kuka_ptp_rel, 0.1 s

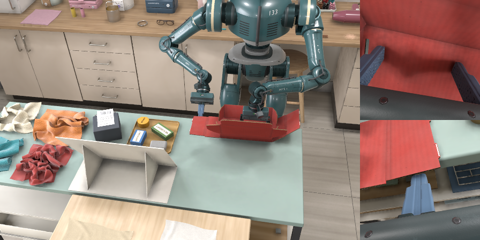R joints -9 52 -37 126 -19 -53 71, 401 -241 -12, 82 2 -57, 2 -100 0, 0. L joints 56 13 -70 84 43 -90 63, 506 20 17, 25 0 -97, 0 -100 0, 99. Torso joints 387. Base. Camera 1845 23 1273, -73 -19 -66, -19 98 -6

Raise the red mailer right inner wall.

R: PTP_REL {A1 1.12, A2 0.36, A3 0.35, A4 1.84, A5 2.08, A6 -1.96, A7 -1.33}
R: GRIP(1.1)
L: PTP_REL {A1 0.01, A2 -0.01, A3 0.00, A4 -0.07, A5 0.02, A6 0.03, A7 -0.04}
L: GRIP(100.1)
